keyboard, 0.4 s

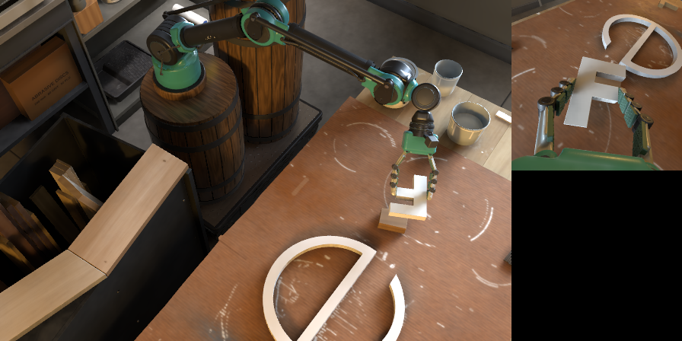R 382 1245 754, -13 65 -74, -98 0 18, 79. Camera 2203, -3 83 56, 100 3 0

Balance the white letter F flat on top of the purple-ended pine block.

> a33 f25 s25 x9
